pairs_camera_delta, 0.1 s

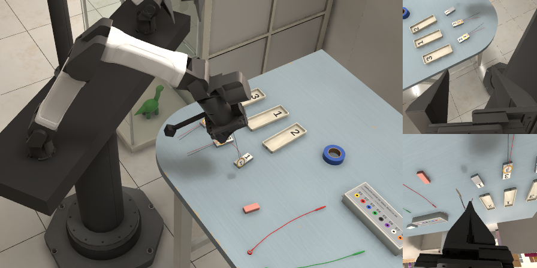R 52 17 1467, 42 50 76, -13 -79 59, 0. L -43 -340 1676, 12 99 7, -98 13 -15, 75. Camera 1225, 4 -68 -73

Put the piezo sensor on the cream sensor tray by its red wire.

R: position x=+2 y=-21 z=+21 rotation rx=+0.3 ry=-5.5 rz=-5.5 | L: position x=+0 y=+0 z=+0
